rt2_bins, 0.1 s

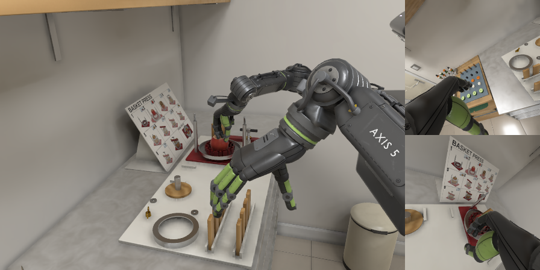R 482 -349 180, 0 0 -100, 54 -84 0, 22, tips 15 28 124, 24 65 126, 6 66 125, -10 40 66, -21 39 59. L 405 247 317, -1 -1 -100, -100 -1 1, 96, tips 15 12 123, 21 -106 124, 4 -106 125, -13 -107 122, -28 -104 102. Base. Camera 436 693 626, 10 -92 -39, -99 -10 -4

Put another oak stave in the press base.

0 127 145 127 128 128 142 197 128 128 128 128 128 128 128 128 128 128 128 128 128 128 128 128 128 128 128 128 128 0 128 128 128 128 128 128 128 128 128 128 128 128 128 128 128 128 128 128
